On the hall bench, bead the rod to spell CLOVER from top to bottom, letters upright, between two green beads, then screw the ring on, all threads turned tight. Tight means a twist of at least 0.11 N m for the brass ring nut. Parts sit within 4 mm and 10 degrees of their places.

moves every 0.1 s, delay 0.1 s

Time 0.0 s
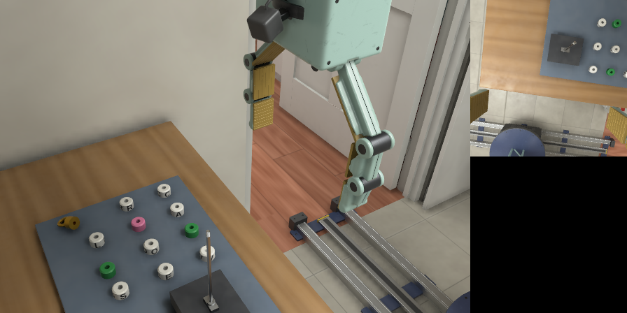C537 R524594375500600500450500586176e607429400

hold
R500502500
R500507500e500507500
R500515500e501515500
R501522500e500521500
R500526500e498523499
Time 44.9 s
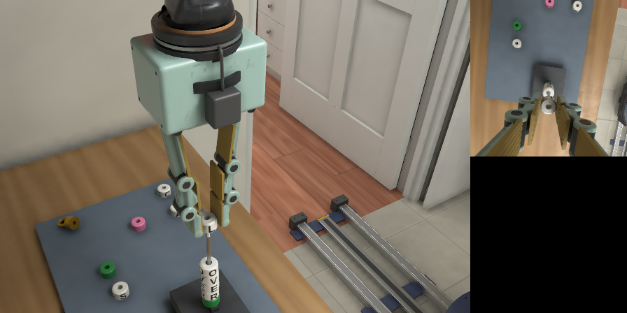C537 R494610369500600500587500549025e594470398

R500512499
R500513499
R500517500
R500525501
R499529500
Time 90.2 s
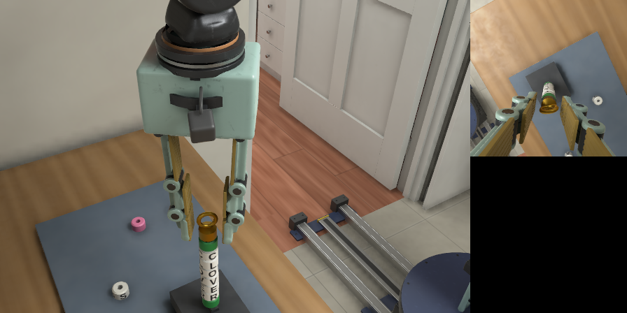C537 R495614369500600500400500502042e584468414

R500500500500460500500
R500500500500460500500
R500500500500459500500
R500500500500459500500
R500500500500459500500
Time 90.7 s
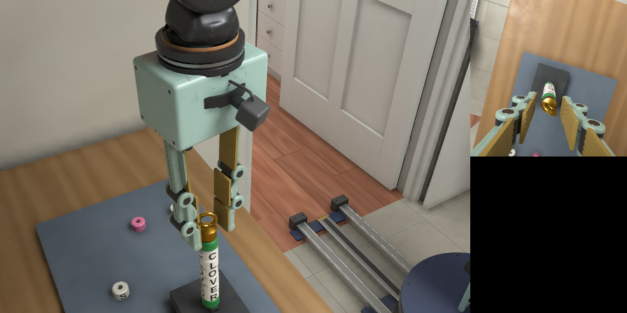C537 R495614369500600500433500426042e584468414

R500500500500460500500
R500500500500460500500
R500500500500459500500
R500500500500459500500
R500500500500461500500
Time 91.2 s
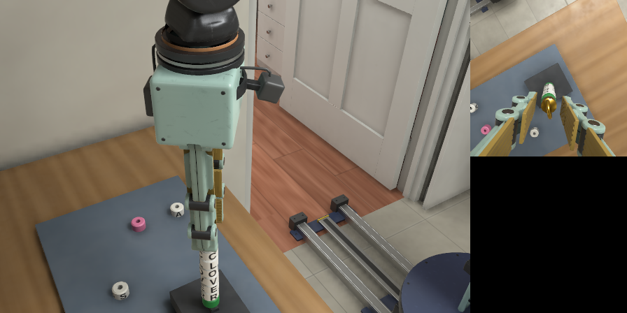C537 R495614369500600500496500400042e584468414

R500500500500475500500
R500500500500491500500
hold
R500500500500501500460
R500500500500501500460
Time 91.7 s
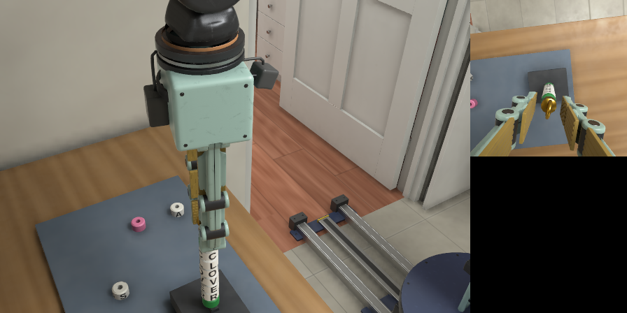C537 R495614369500600500526500403042e584468414

R500500500500500500460
R500500500500500500467
hold
hold
R500500500500502500500
R500500500500515500500
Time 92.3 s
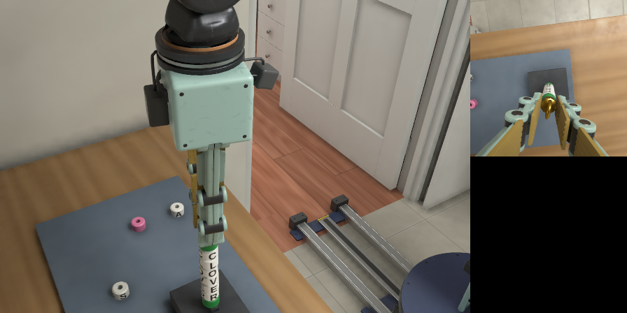C537 R495614369500600500525500403024e584468414

R500500500500531500500
R500500500500540500500
R500500500500541500500
R500500500500541500500
R500500500500541500500
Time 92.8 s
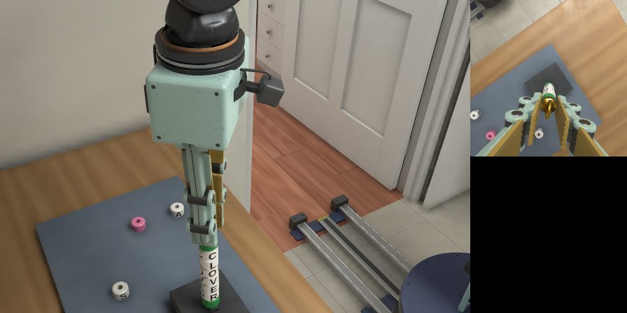C537 R495614369500600500464500407024e584468414

R500500500500540500500
R500500500500540500500
R500500500500541500500
R500500500500541500500
R500500500500541500500
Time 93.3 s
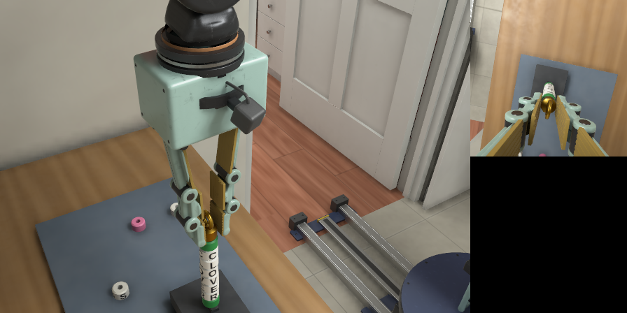C537 R495614369500600500409500459024e584468414

R500500500500541500500
R500500500500541500500
R500500500500540500500
R500500500500540500500
R500500500500541500500
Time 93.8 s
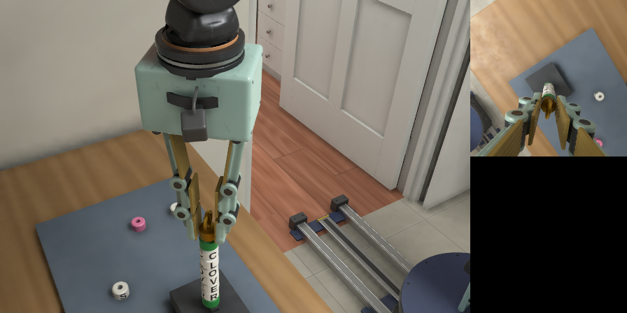C537 R495614369500600500406500534024e584468414

R500500500500541500500
R500500500500541500500
R500500500500541500500
R500500500500540500500
R500500500500540500500
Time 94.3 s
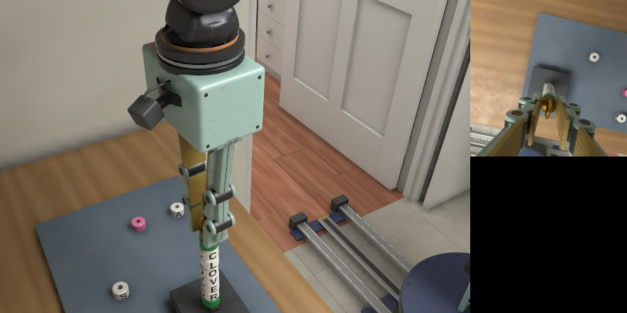C537 R495614369500600500457500590024e584468414

R500500500500541500500
R500500500500541500500
R500500500500541500500
R500500500500541500500
R500500500500541500500
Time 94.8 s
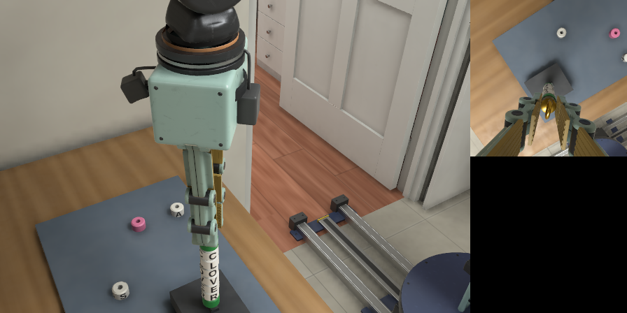C537 R495614369500600500532500595024e584468414

R500500500500541500500
R500500500500541500500
R500501500500541500500
R500501500500540500500
R500501500500540500500
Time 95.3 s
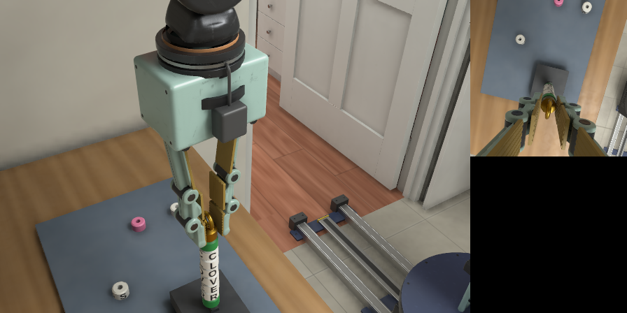C537 R495615369500600500589500545024e584468414

R500501500500541500500
R500501500500541500500
R500501500500541500500
R500501500500541500500
R500501500500541500500
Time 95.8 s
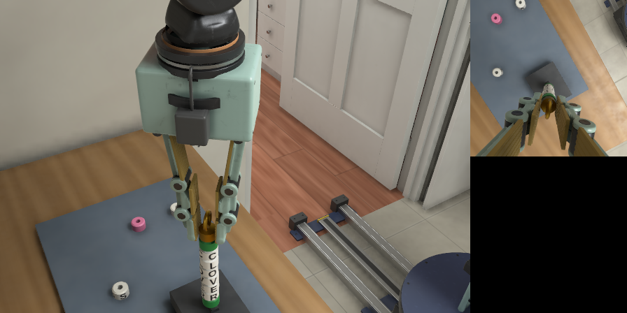C537 R495615369500600500595500469024e584468414

R500501500500540500500
R500501500500536500500
R500501500500522500500
hold
R500501500500501500500
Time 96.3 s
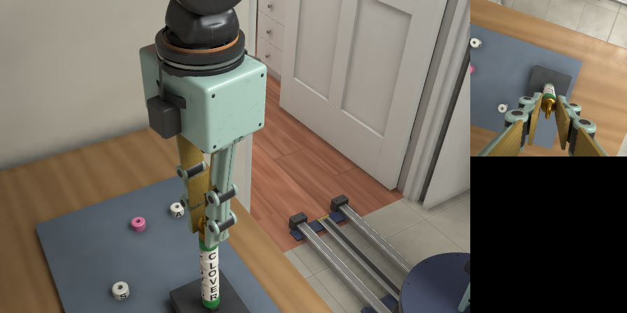C537 R495615369500600500563500422024e584468414

hold
hold
R500501500500499500517
hold
hold
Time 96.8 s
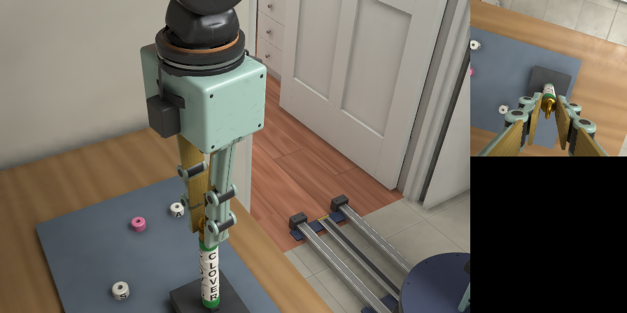C537 R495615369500600500562500422026e584468414

R500500500
hold
hold
R500500500500496500500
R500500500500481500500
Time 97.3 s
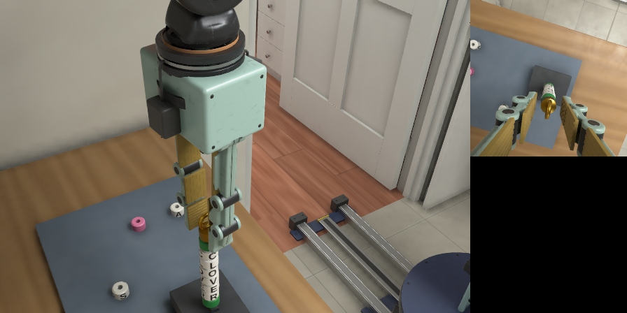C537 R495615369500600500563500423041e584468414

R500500500500466500500
R500500500500460500500
R500500500500459500500
R500500500500459500500
R500500500500459500500
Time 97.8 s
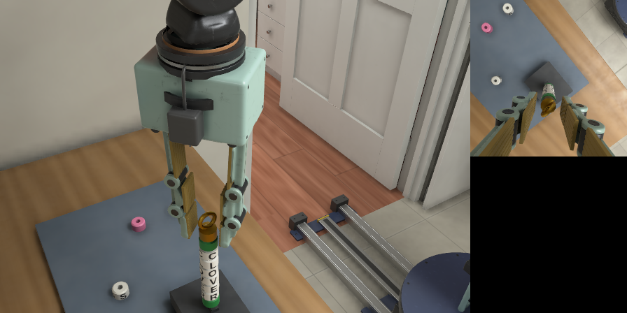C537 R495615369500600500597500477041e584468414

R500500500500460500500
R500500500500460500500
R500500500500459500500
R500500500500459500500
R500500500500459500500
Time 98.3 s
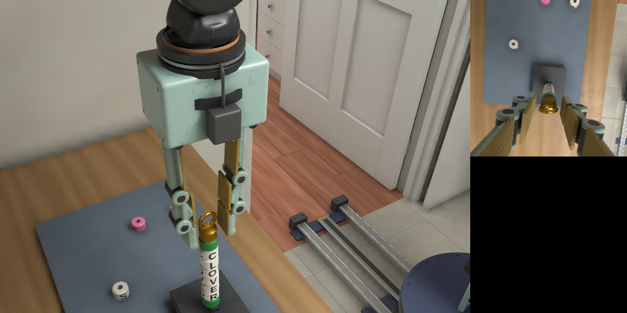C537 R495615368500600500586500552041e584468414

R500500500500459500500
R500500500501460500500
R500500500501460500500
R500500500500459500500
R500499501500459500500
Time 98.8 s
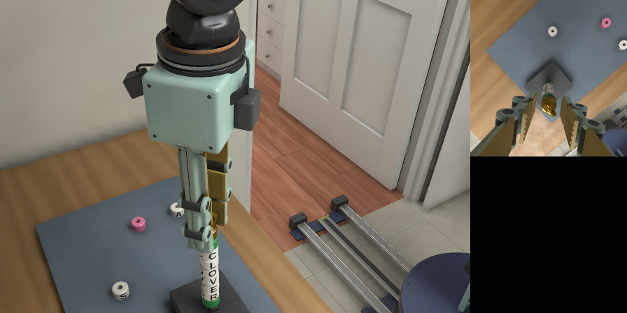C537 R495615368500600500525500597041e584468414

R500499500500459500500
R500500499500459500500
R500501500500460500500
R500500501500460500500
R500500500500459500500
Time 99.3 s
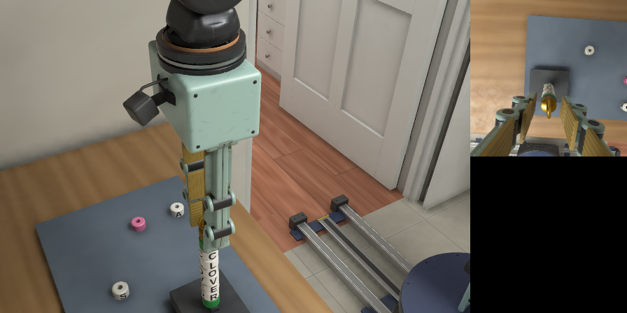C537 R495615369500600500444500583041e584468414

R500500500500459500500
R500500500501459500500
R500500500501459500500
R500500499500460500500
R500500500500460500500
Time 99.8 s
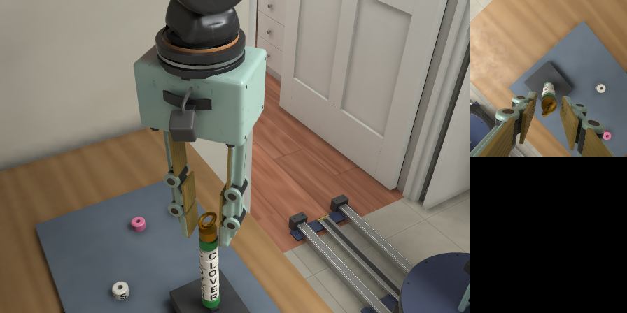C537 R495615368500600500402500519041e584468414

R500499501500459500500
R500500500500459500500
R500500500500460500500
R500500500500459500500
R500500500500459500500
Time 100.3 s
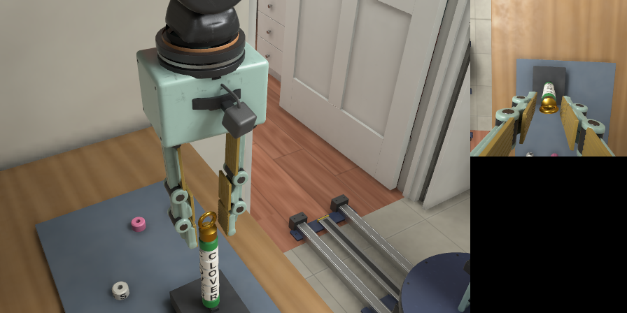C537 R495614369500600500416500445041e584468414

R500500500500459500500
R500500500500460500500
R500500500500460500500
R500500500500459500500
R500500500500459500500
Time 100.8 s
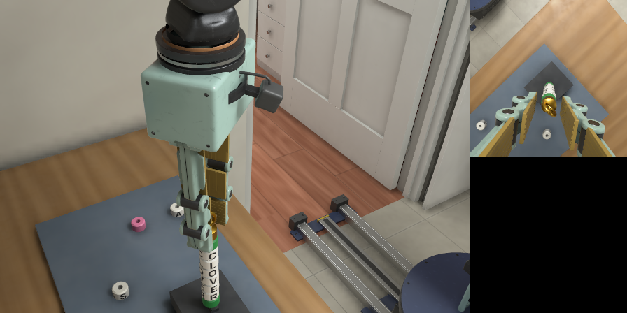C537 R495614369500600500479500402041e584468414

R500500500500459500500
R500500500500466500500
R500500500500482500500
hold
hold
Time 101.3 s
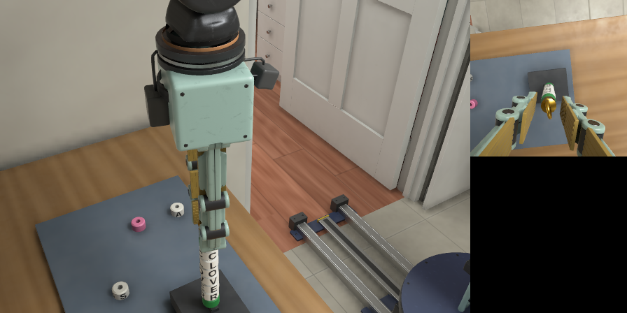C537 R495614369500600500526500403041e584468414

R500500500500501500460
hold
R500500500500500500500
hold
hold
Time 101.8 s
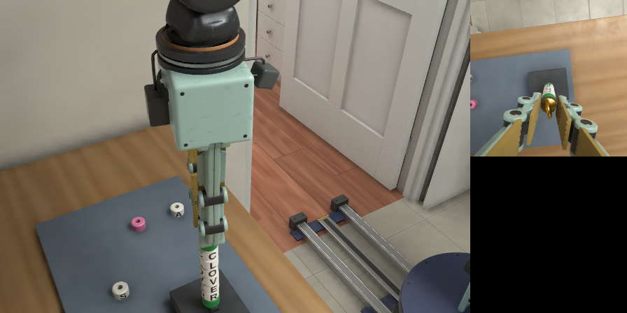C537 R495614369500600500526500403024e584468414

hold
R500500500500506500500
R500500500500522500500
R500500500500536500500
R500500500500541500500
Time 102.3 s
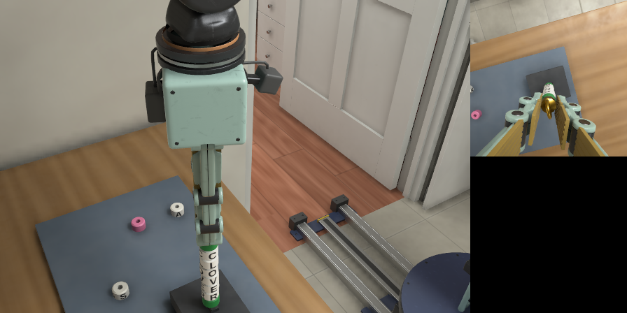C537 R495614369500600500504500400023e584468414

R500500500500541500500
R500500500500540500500
R500500500500540500500
R500500500500541500500
R500500500500541500500
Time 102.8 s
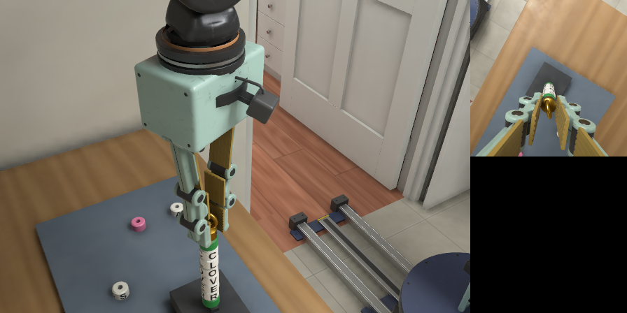C537 R495614369500600500427500431023e584468414

R500500500500541500500
R500500500500540500500
R500500500500540500500
R500500500500541500500
R500500500500541500500
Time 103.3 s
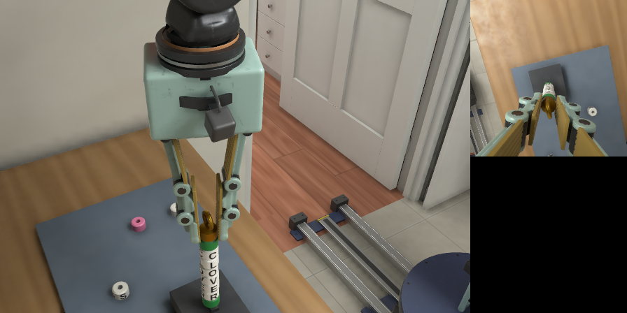C537 R495614369500600500400500494023e584468414

R500500500500541500500
R500500500500541500500
R500500500500540500500
R500500500500540500500
R500501500500541500500
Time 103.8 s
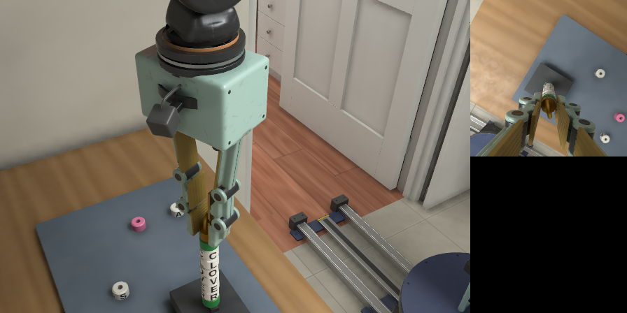C537 R495614369500600500430500571023e584468414

R500501500500541500500
R500501500500540500500
R500501500500541500500
R500501500500541500500
R500501500500540500500
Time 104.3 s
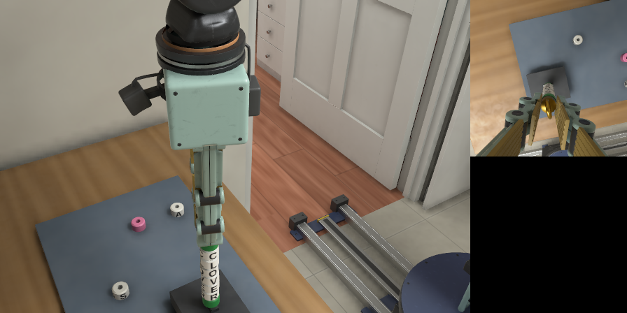C537 R495614369500600500500500600023e584468414

R500501500500540500500
R500501500500541500500
R500501500500541500500
R500501500500541500500
R500501500500541500500
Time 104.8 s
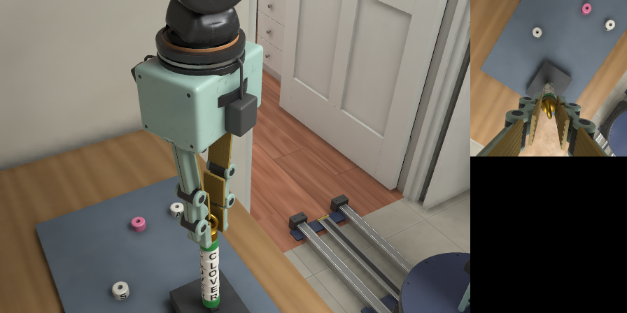C537 R495614369500600500564500577023e584468414

R500501500500541500500
R500501500500540500500
R500501500500540500500
R500501500500541500500
R500501500500541500500
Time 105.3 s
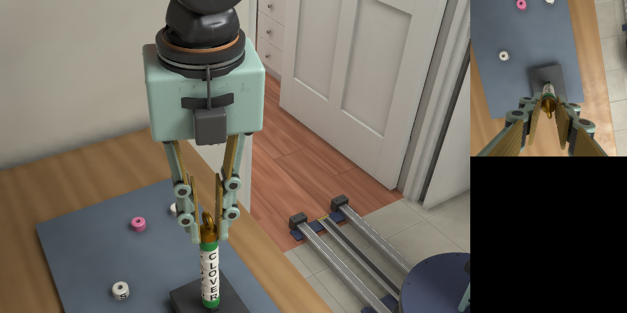C537 R495614369500600500599500511023e584468414

R500501500500540500500
R500501500500541500500
R500501500500541500500
R500501500500541500500
R500501500500531500500
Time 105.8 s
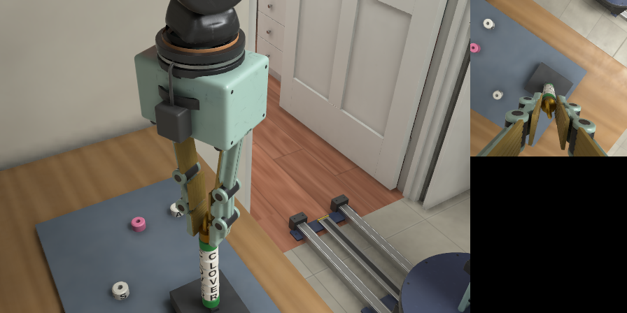C537 R495615369500600500573500432023e584468414

R500501500500515500500
hold
hold
R500501500500499500518
hold
hold
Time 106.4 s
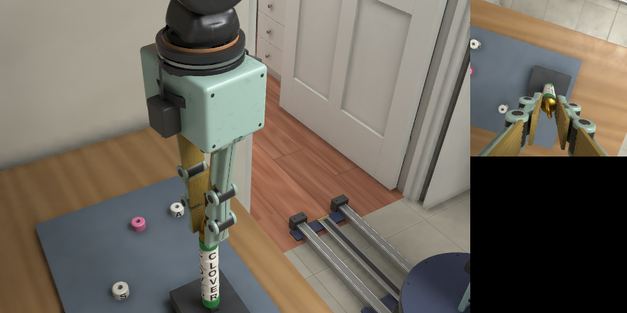C537 R495615369500600500563500423025e584468414

hold
hold
hold
R500499500500497500500
R500500500500483500500
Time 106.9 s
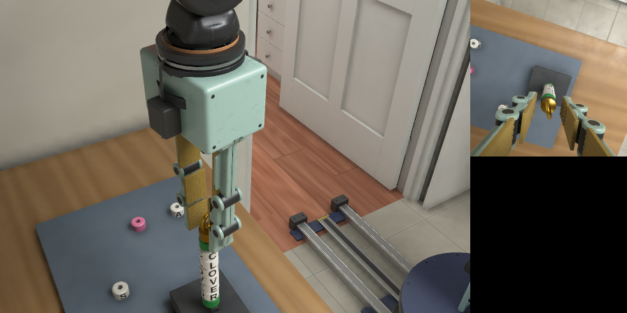C537 R495615369500600500564500423042e584468414

R500500500500468500500
R500500500500460500500
R500500500500459500500
R500500500500459500500
R500500500500459500500
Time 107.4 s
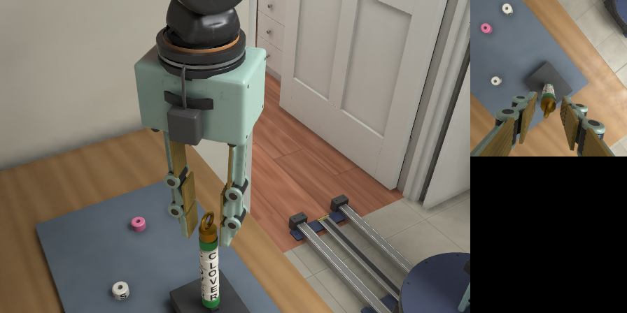C537 R495615369500600500599500484042e584468414

R500500500500459500500
R500500500500459500500
R500500500500459500500
R500500500500460500500
R500500500500460500500
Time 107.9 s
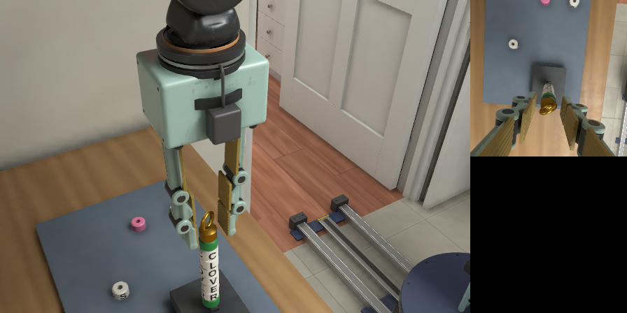C537 R495615369500600500582500558042e584468414

R500501500500459500500
R500500500500459500500
R500500500501459500500
R500500500501459500500
R500500500500459500500
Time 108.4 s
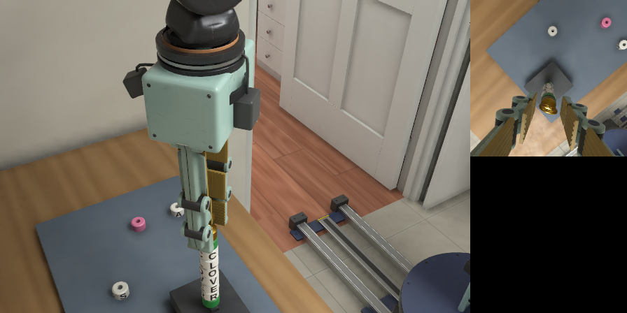C537 R495615369500600500525500597042e584468414

R500500500500460500500
R500500500500460500500
R500500500500459500500
R500500501500459500500
R500500500500460500500
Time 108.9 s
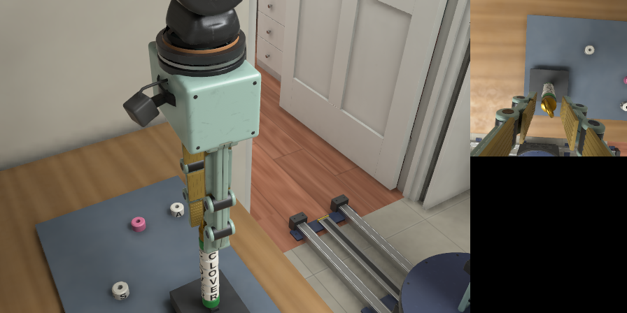C537 R495615369500600500450500587042e584468414

R500500500500459500500
R500500500500459500500
R500500500500460500500
R500500500500460500500
R500500500500459500500
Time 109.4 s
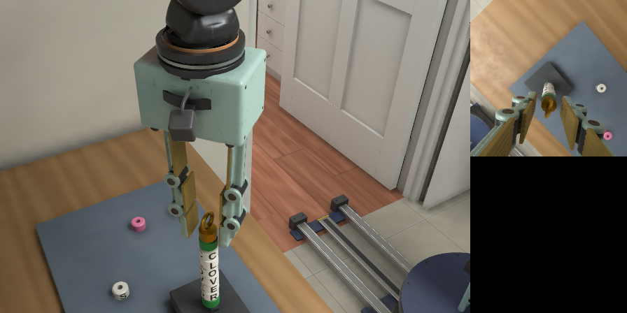C537 R495615369500600500402500520042e584468414

R500500500500459500500
R500500500500459500500
R500500500500459500500
R500500500500460500500
R500500500500460500500
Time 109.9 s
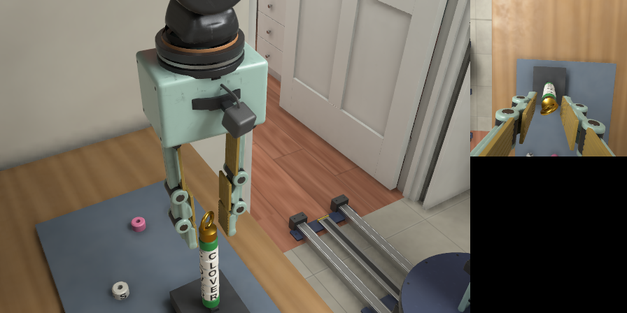C537 R495615369500600500416500445042e584468414

R500500500500459500500
R500500500500459500500
R500500500500460500500
R500500500500460500500
R500500500500459500500
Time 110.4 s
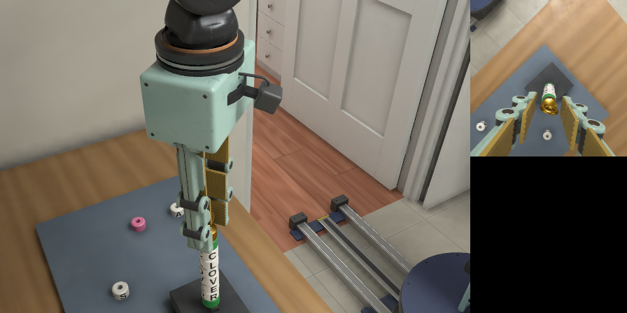C537 R495615369500600500478500402042e584468414

R500500500500459500500
R500500500500464500500
R500500500500480500500
hold
hold
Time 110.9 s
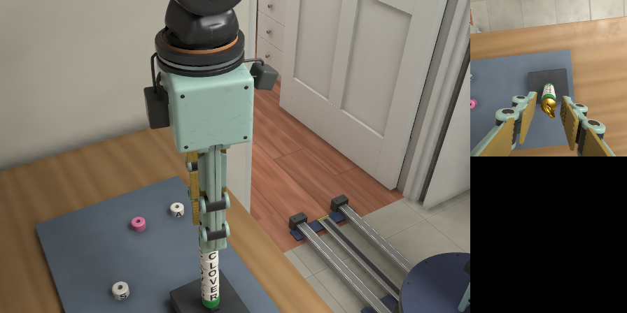C537 R495615369500600500527500404042e584468414

R500500500500500500460
R500500500500500500460
R500500500500500500460
hold
hold
